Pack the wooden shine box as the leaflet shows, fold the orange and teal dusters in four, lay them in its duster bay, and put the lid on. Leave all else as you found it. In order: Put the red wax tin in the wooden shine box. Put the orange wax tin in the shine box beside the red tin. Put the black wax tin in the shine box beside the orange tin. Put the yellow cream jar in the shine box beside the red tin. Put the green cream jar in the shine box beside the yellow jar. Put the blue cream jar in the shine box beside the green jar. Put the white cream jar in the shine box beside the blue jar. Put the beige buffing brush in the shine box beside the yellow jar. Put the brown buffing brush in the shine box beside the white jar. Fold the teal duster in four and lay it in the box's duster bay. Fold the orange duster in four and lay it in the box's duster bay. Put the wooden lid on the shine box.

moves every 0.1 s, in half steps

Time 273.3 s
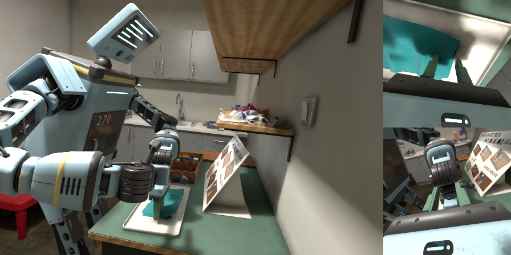C509 R477561412509518598600500490039e397539345 L479612428500600501486501401042e471539502

L500506500
L500504500
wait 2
L500504500500500500496
hold
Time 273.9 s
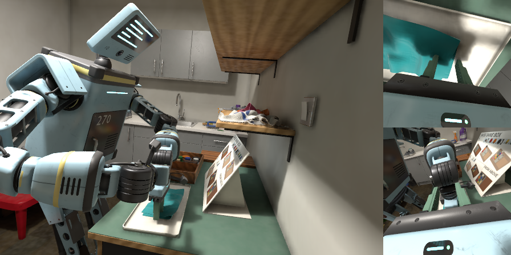C509 R477561412509518598600500490039e397539345 L479612428501600501486502401039e471539502

hold
hold
L500504500498500501496
hold
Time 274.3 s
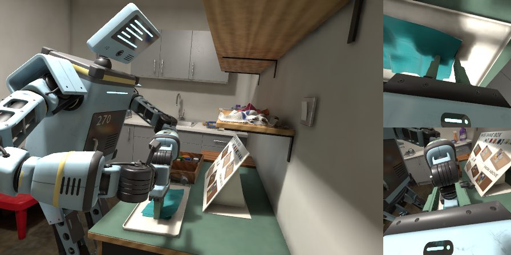C509 R477561412509518598600500490039e397539345 L479612428500600501486501401034e471539502

L500504500500500500495
hold
L501504502
hold
L501504502498500501496
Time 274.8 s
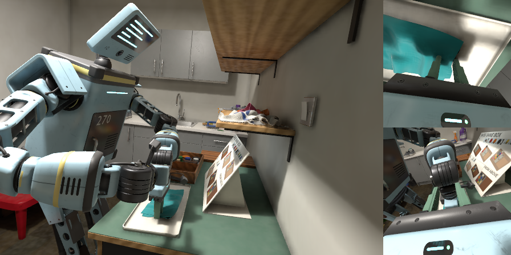C509 R477561412509518598600500490039e397539345 L479612428500600502486502401029e471539502

hold
L501504504500500500496
hold
L502504506500500500496
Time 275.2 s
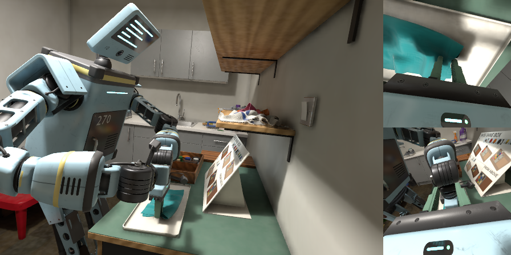C509 R477561412509518598600500490039e397539345 L479612429500600501486501401022e471540503

L502504506
L502504506500500500495
L504504507
L504504507500500500493
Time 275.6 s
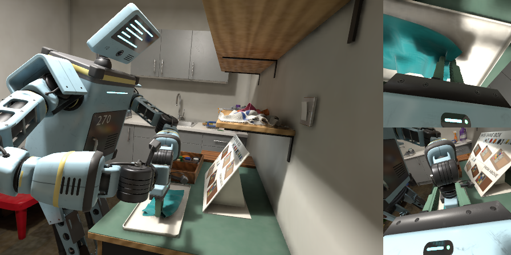C509 R477561412509518598600500490039e397539345 L479612430500600501486501401014e472540504

L502504509500500500493
L501504507500500500495
L502504506
hold
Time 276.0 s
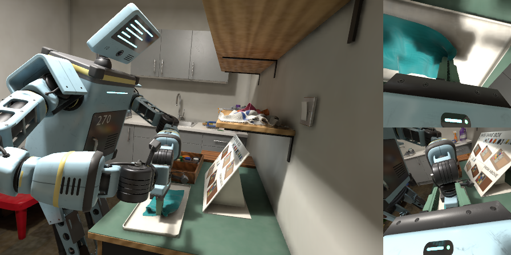C509 R477561412509518598600500490039e397539345 L479612431500600501486501401003e473540505

hold
L501496504
L502486506
L504474507
L502466509
